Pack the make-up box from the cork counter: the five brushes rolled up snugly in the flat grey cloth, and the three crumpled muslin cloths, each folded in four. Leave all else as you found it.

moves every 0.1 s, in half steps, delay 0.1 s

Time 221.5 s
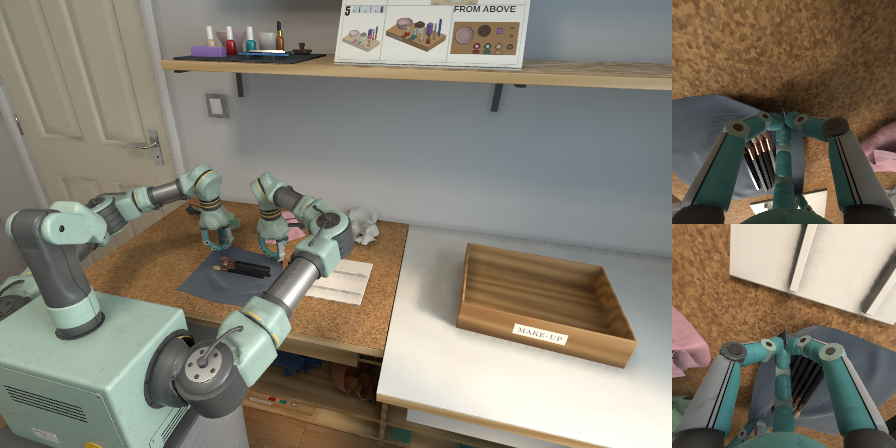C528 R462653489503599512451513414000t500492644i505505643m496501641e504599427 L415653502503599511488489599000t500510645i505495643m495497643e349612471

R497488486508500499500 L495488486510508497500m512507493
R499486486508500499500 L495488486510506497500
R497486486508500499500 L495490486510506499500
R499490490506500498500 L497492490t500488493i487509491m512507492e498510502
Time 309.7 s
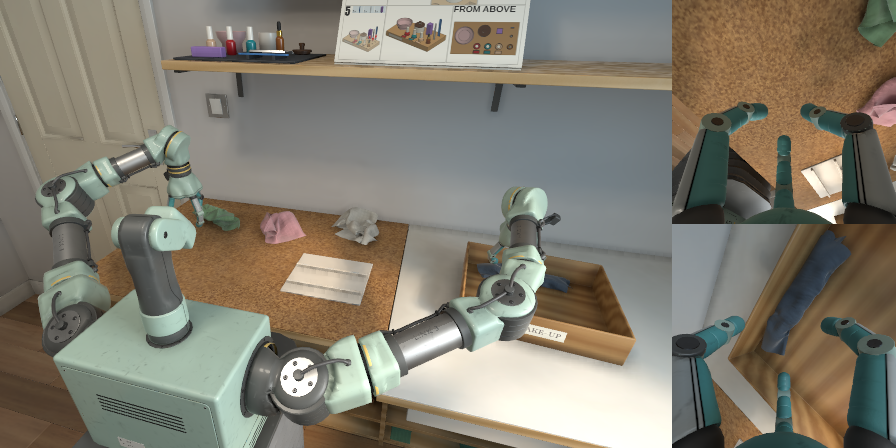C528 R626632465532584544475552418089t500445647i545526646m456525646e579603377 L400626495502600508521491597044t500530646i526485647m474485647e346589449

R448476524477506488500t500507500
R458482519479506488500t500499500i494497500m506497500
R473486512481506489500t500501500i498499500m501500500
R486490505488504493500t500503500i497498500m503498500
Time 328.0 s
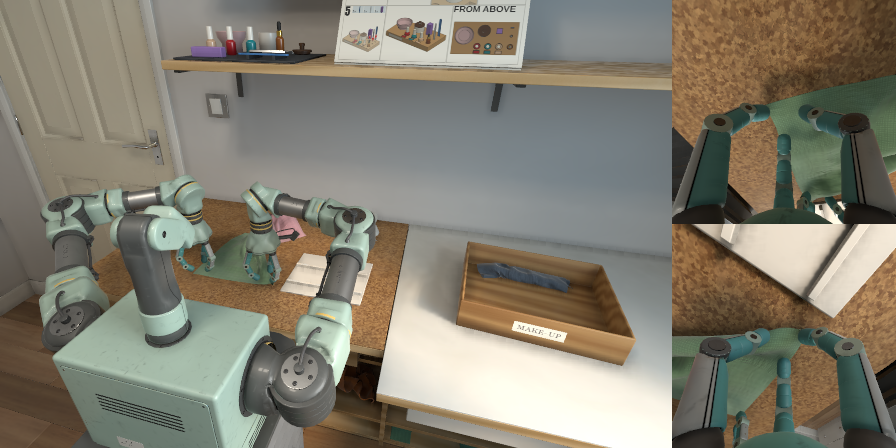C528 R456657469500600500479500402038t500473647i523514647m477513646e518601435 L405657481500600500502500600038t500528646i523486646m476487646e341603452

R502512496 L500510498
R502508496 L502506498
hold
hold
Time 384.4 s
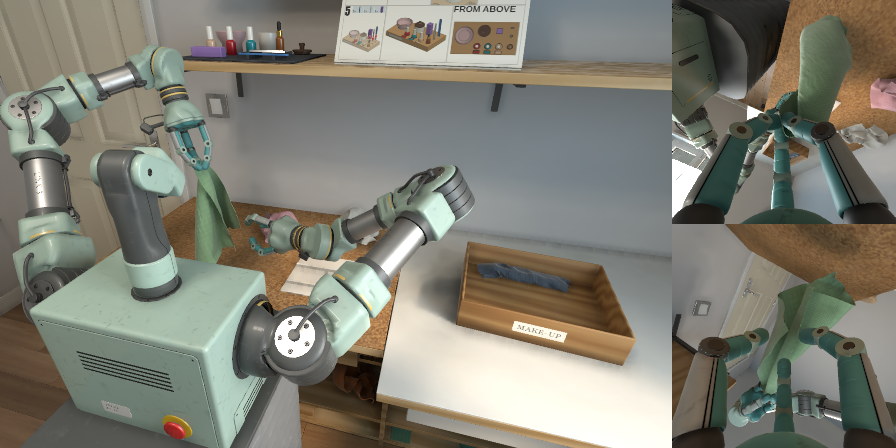C528 R453615463421519559440500420041t500472647i524514647m476514647e555566407 L424572465530591472449540576000t500505648i505493647m493492649e357540435

R463492509498518498500
R465496511498512498500
R467500516
R468504522
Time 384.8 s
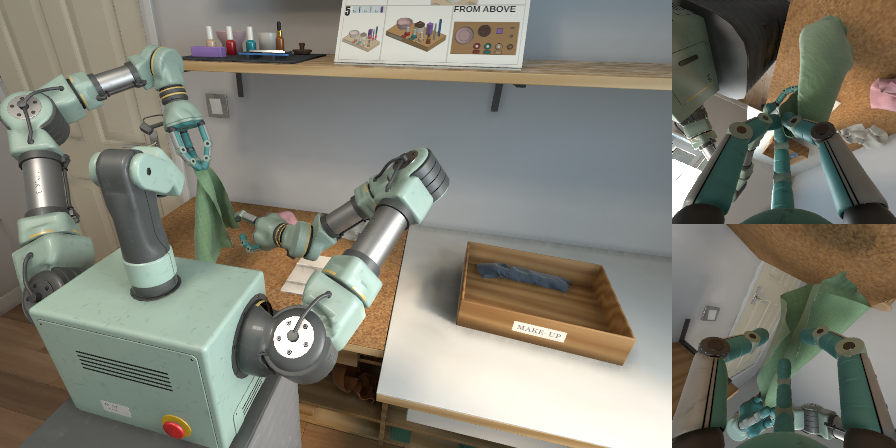C528 R446615466428521566433500426041t500472647i524514647m476514647e543560414 L423572465530591472449540576000t500505648i505493647m493492649e356540435

R472506524
R478506520
R485504515
R491502507
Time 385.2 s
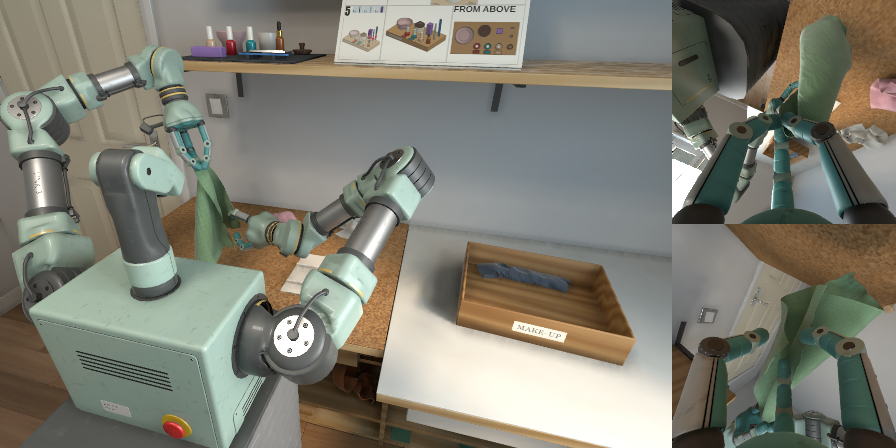C528 R442616469428521566433500426041t500472647i524514647m476514647e539561418 L423572465530591472449540576000t500505648i505493647m493492649e356540435

hold
hold
hold
hold
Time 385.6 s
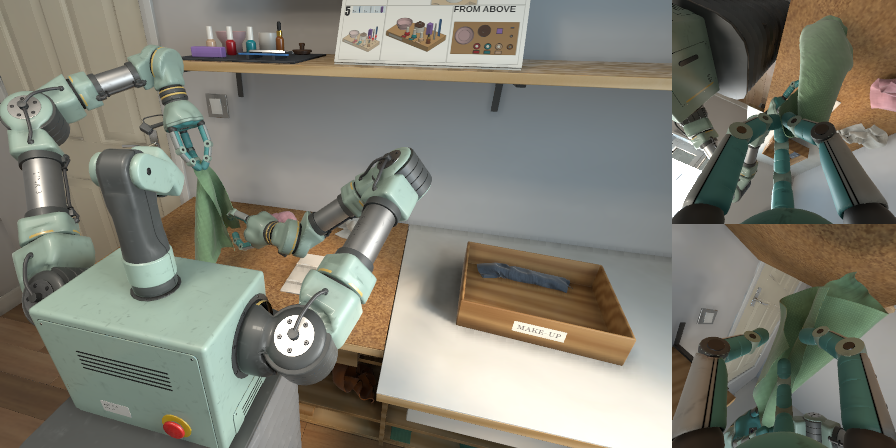C528 R441616470428521566433500426041t500472647i524514647m476514647e538561419 L423572465530591472449540576000t500505648i505493647m493492649e356540435

hold
R502496498
hold
R504496498
R502498496
hold
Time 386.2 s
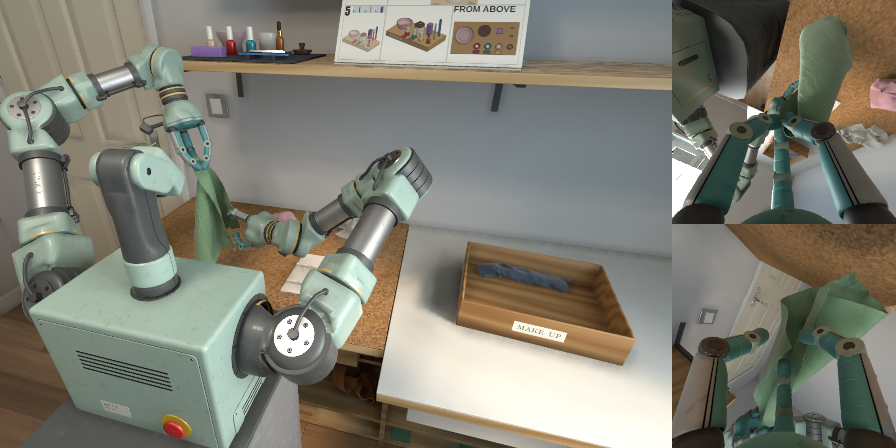C528 R441616470428521566433500426041t500472647i524514647m476514647e539561418 L423572465530591472449540576000t500505648i505493647m493492649e356540435

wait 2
R502498498t500505500i496498500m504497500
R502498500t500506500i495497500m505497500
Rt500506500i495497500m505497500
R504496500t500506500i495497500m505497500
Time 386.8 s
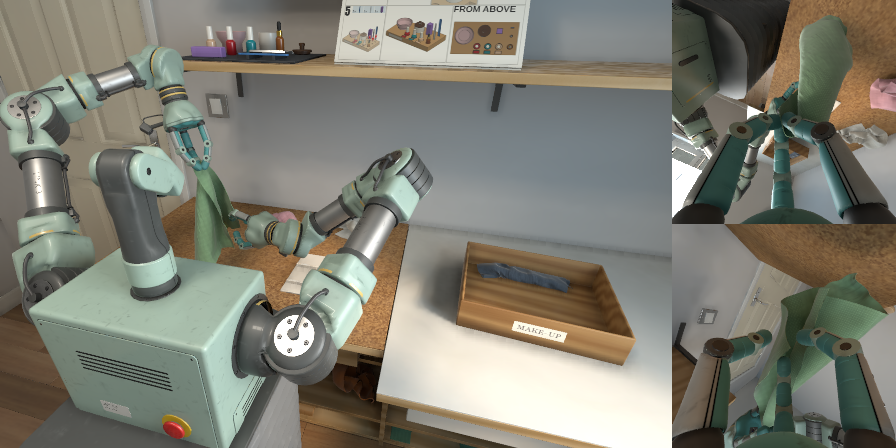C528 R442616471428521566433500426030t500477647i520512647m480512647e539562419 L423572465530591472449540576000t500505648i505493647m493492649e356540435

R504496500t500506500i495497500m505497500
Rt500506500i495497500m505497500
Rt500506500i495497500m505497500
Rt500506500i495497500m505497500
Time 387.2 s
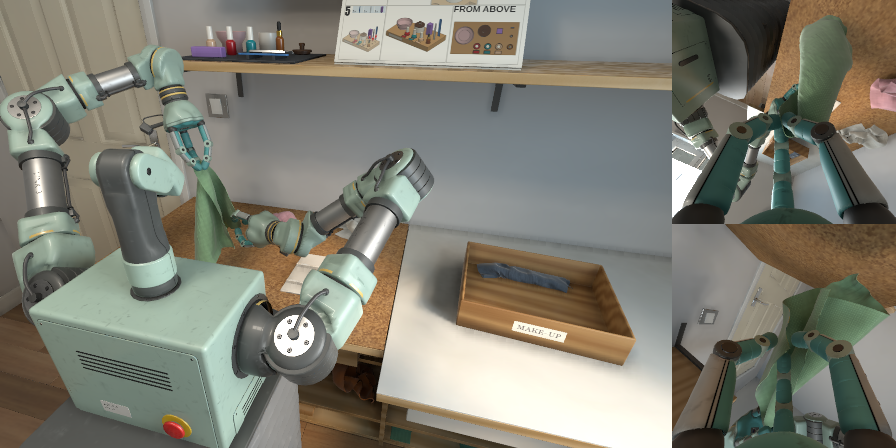C528 R442616471428521566433500426017t500485647i515509647m485508647e539562418 L423572465530591472449540576000t500505648i505493647m493492649e356540435

Rt500506500i495497500m505497500
Rt500506500i495497500m505497500
Rt500506499i495497499m506497499
Rt500506499i494497499m506497499
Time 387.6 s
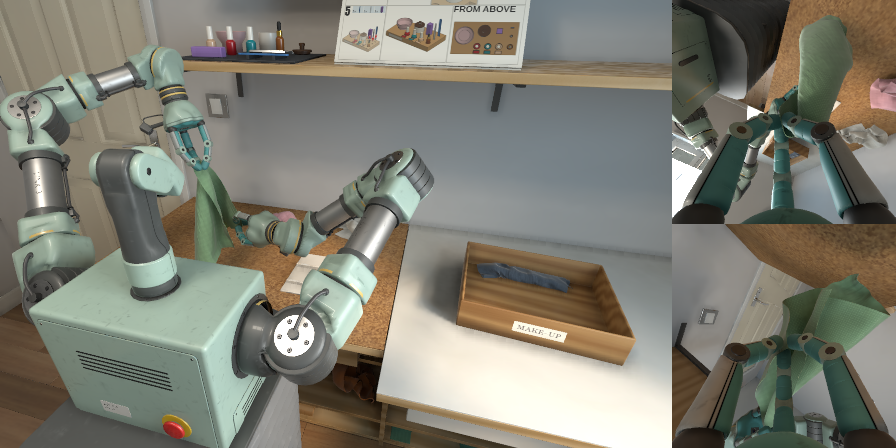C528 R442616471428521566433500426004t500492647i509506647m491506647e539562418 L423572465530591472449540576000t500505648i505493647m493492649e356540435

Rt500506499i495497499m506496499 Lt500485492
Rt500503499i495496499
Rt500501499i494495499m502498499
Ri495496498m502498498
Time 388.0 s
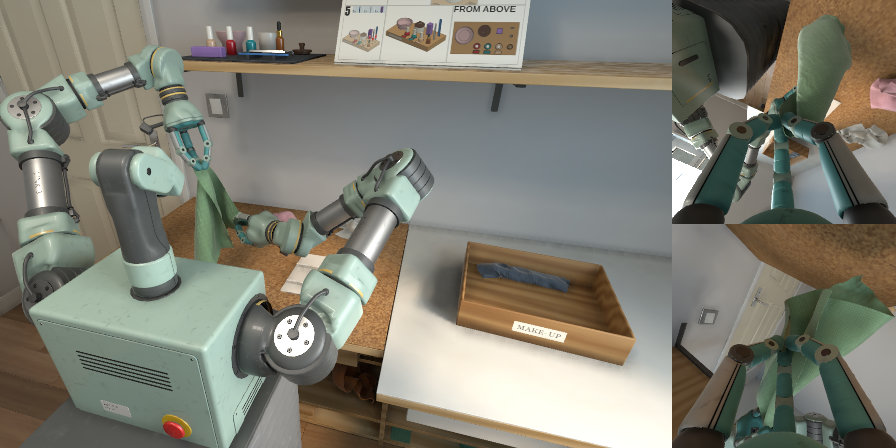C528 R442616471428521566433500426002t500492648i508505648m492505649e539562418 L423572465530591472449540576000t500505648i505493647m493492649e356540435

Rt500508496i492495495m509494495
Rt500513494i488493491m513492492
Rt500516492i484491488m517490489
hold
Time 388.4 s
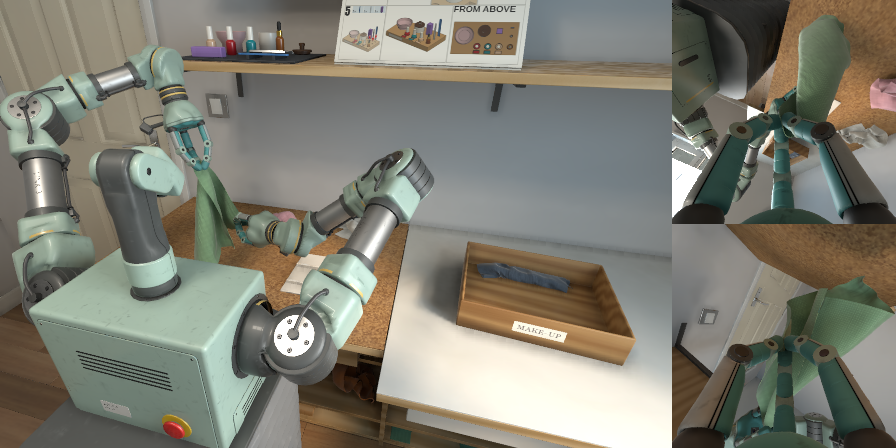C528 R442616471428521566433500426000t500492648i507505648m494505648e539562418 L423572465530591472449540576000t500505648i505493647m493492649e356540435

Ri484490489
hold
hold
hold
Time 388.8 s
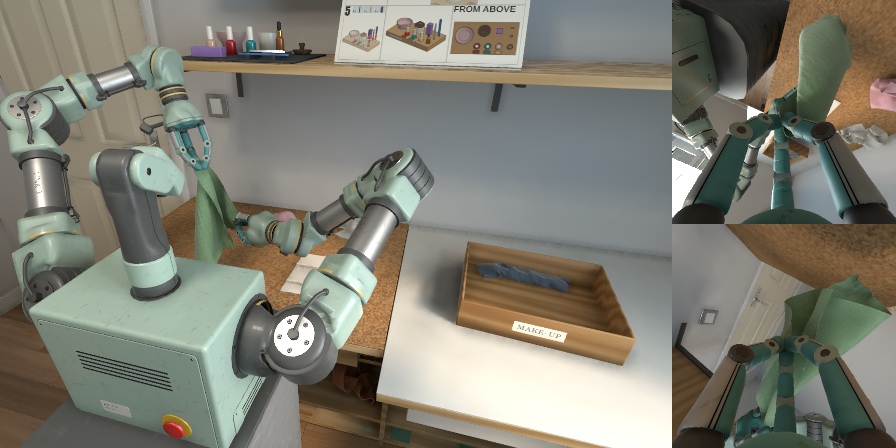C528 R442616471428521566433500426000t500493647i506505648m495506647e539562418 L423572465530591472449540576000t500505648i505493647m493492649e356540435

hold
hold
hold
hold
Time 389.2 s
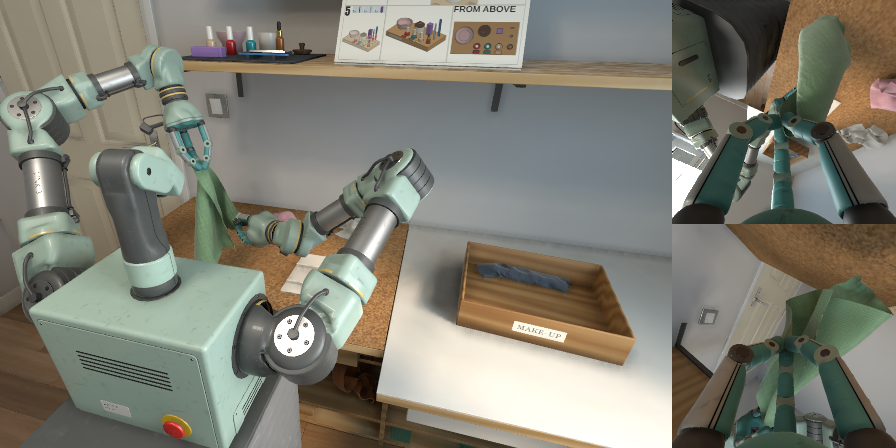C528 R442616471428521566433500426000t500493647i506505648m495506647e539562418 L423572465530591472449540576000t500505648i505493647m493492649e356540435

R504492496497498490500 L486498499504508502500
R506486494492494479500e476434470 L472498500508518507500
R509480493486492471500 L462500501511524509500
R507478488484492469500 L460500501511526509500
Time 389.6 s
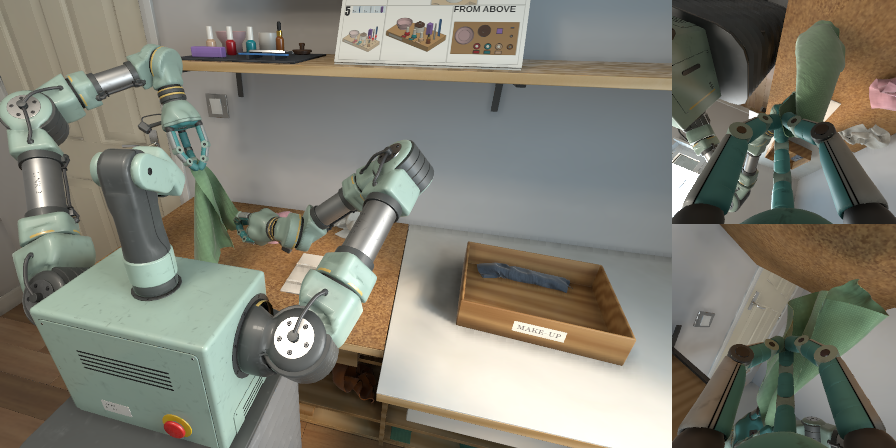C528 R443616471428528564434502425000t500493647i506505648m495506647e538557416 L420573465526592473453537580000t500505648i505493647m493492649e356540435

R507478488484492469500 L460502503511526509500
R507478488486492469500 L462502503511528511500
R507476488486492469500 L464504503513528511500
R507476488484492469500 L468504502513526511500
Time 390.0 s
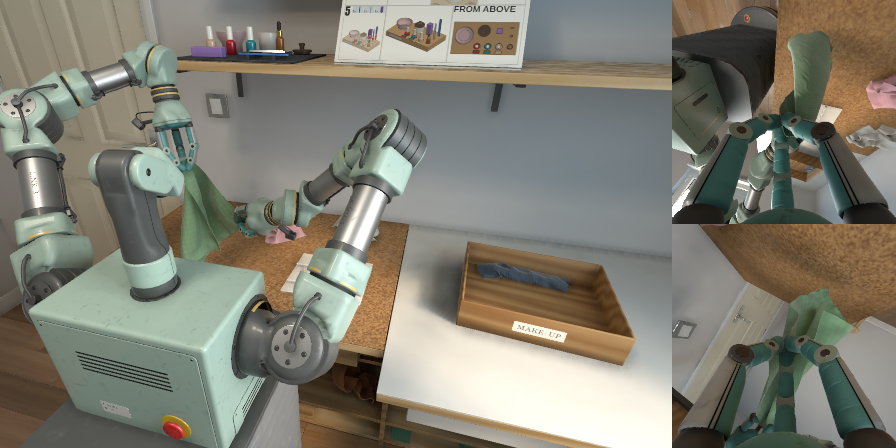C528 R444613469432547557439507421000t500493647i506505648m495506647e531542408 L413573466517595475465529589000t500505648i505493647m493492649e356538433

R507474486484490469500 L468506500511526509500
R507474486484490469500 L470506498511526509500
R507474484484490469500 L470506498511526509500
R505474484484492469500 L474506498511526511500
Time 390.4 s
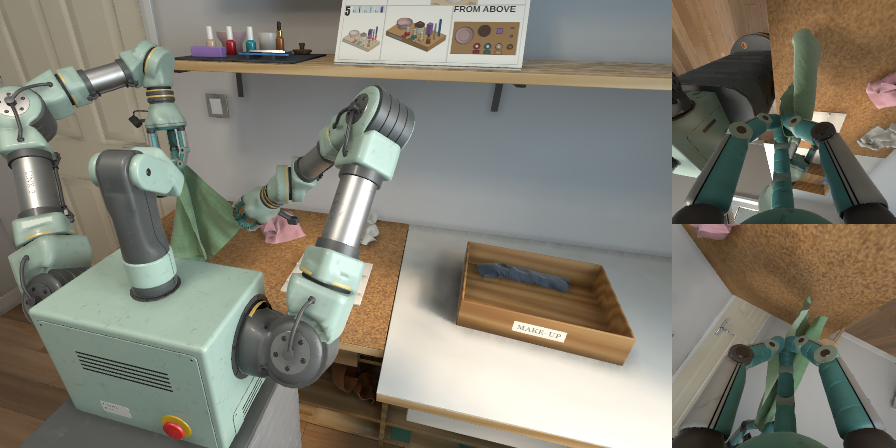C528 R445609467441566547446511416000t500493647i506505648m495506647e521529398 L406575467507598481480520596000t500505648i505493647m494492649e354537430

R505470482484492469500 L474508498511524509500e490504499
R505466480486492467500 L476510498509522509500e486510503
R504462478486490469500 L474512496510520507500
R502460474484490469500e457480479 L476516496508518507500
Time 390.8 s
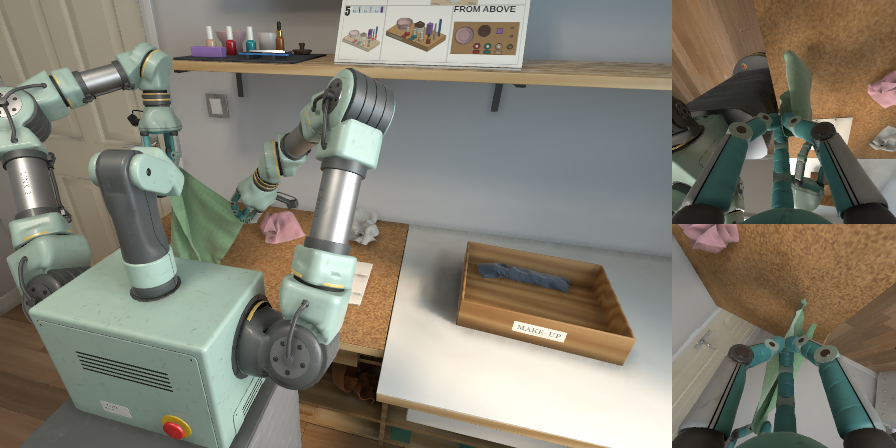C528 R446605464451578539452513413000t500493647i506505648m495506647e514524393 L402577467501599486492514599000t500505648i505493647m494492648e352537429

R502458472484490469500e467486486 L474518494510518507500
R504454470484492469500e471490490 L476520494508518507500
R504454470484492469500e472492494 L478520494508518507500
R504454468484492469500e472496500 L478522496508518507500
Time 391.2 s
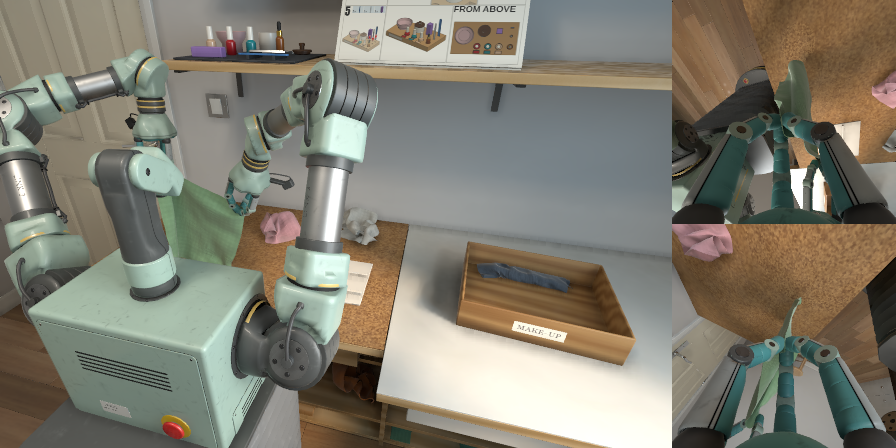C528 R447598459465589529460514410000t500493647i506505648m495506647e507521389 L397580467495599491502509600000t500505648i505493647m494492648e348539428

R502456470484492469500e471500508 L480522495508518507500
R502458472484490469500e469504512 L482520495510518507500e480518503
R502464476484490469500e464506519 L486518495510518507500e481520507
R502470478484490469500e462510525 L488514495508518507500e483518507
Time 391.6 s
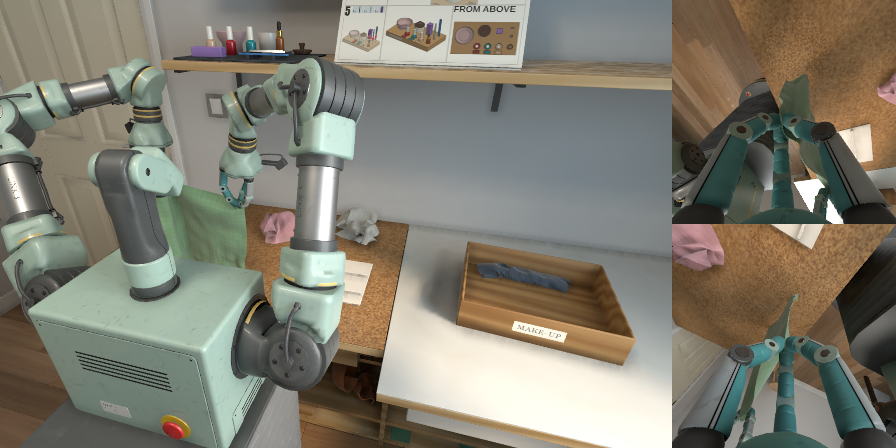C528 R448590454484597518468512406000t500493647i506505648m495506647e501520389 L393585467490599498514504599000t500505648i505493647m494492648e343542428

R501476484484492467500e458514531 L492510495508518507500
R499482488486492469500e457516533 L494506496508518507500
R499490492490494479500
L500498496
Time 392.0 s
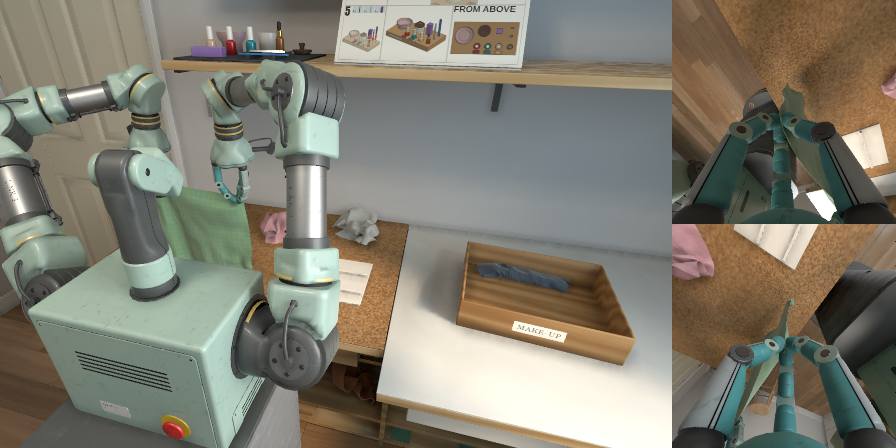C528 R448587452500600510474509404000t500493647i506505648m495506647e496521392 L391587467487599502524501597000t500505648i505493647m494492648e342543428

R502498496498500498500
hold
hold
hold
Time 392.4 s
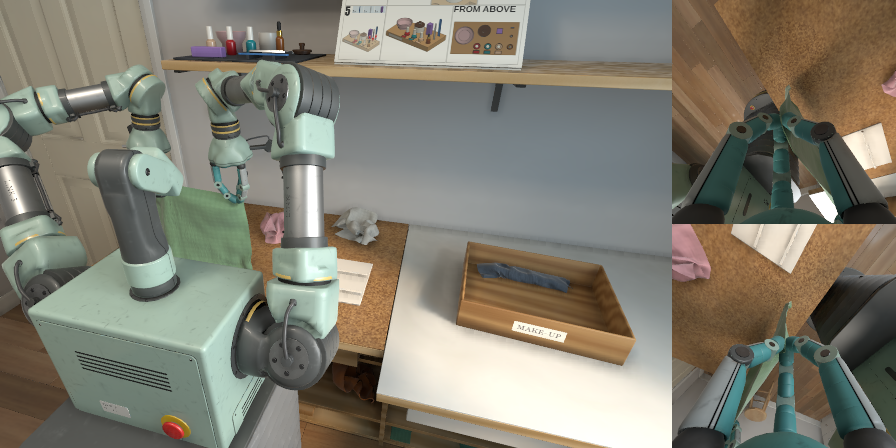C528 R448587452502600508475508404000t500493647i506505648m495506647e494522394 L392587467487599503525500597000t500505648i505493647m494492648e342543427

hold
hold
hold
hold
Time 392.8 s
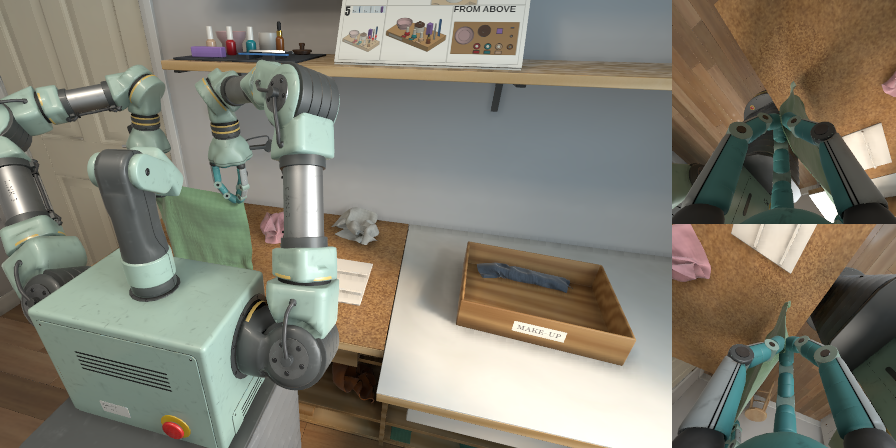C528 R448587452502600508475509404000t500493647i506505648m495506647e493522394 L391587467487599503525500597000t500505648i505493647m494492648e342543427

hold
hold
hold
hold
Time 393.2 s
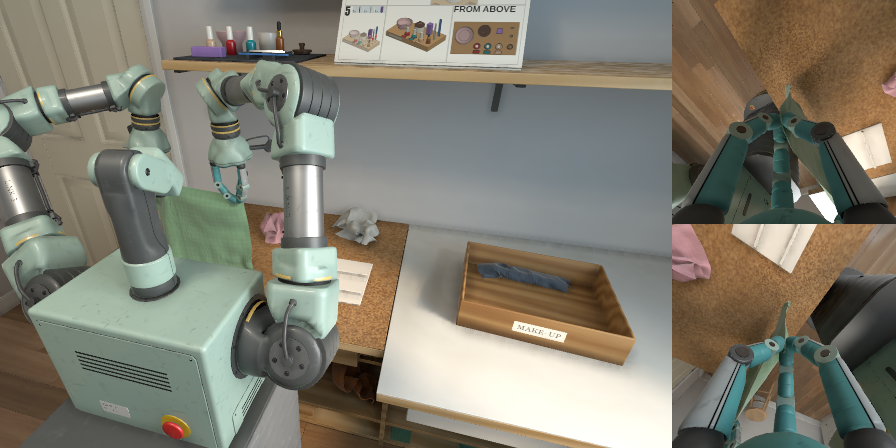C528 R448587452502600508475509404000t500493647i506505648m495506647e493522394 L391587467487599503525500597000t500505648i505493647m494492648e342543427

hold
hold
hold
hold
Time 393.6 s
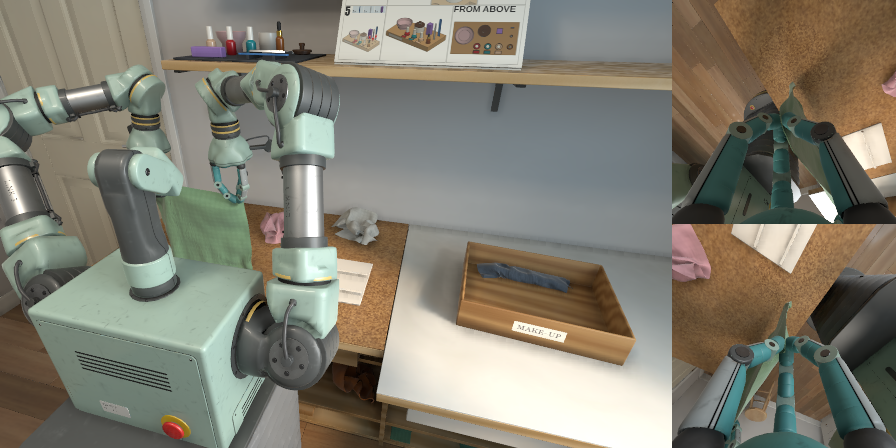C528 R448587452502600508475509404000t500493647i506505648m495506647e494522394 L391587467487599503525500597000t500505648i505493647m494492648e342543427

hold
hold
hold
hold
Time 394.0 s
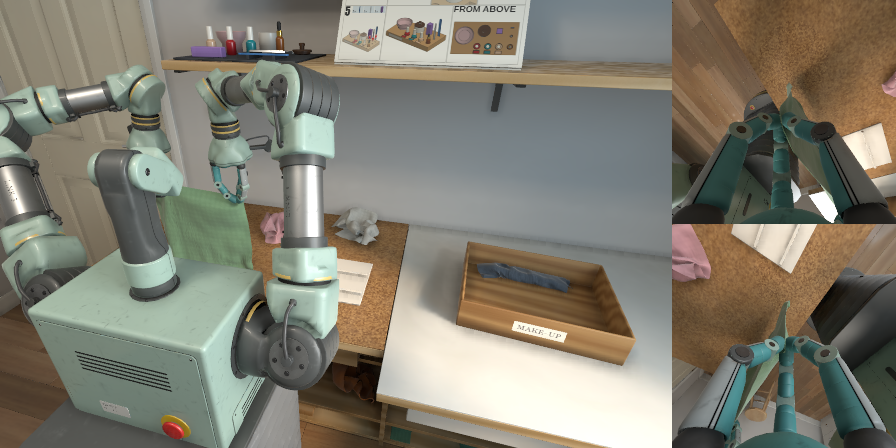C528 R448587452502600508475509404000t500493647i506505648m495506647e494522394 L391587467487599503525500597000t500505648i505493647m494492648e342543427

hold
hold
hold
hold
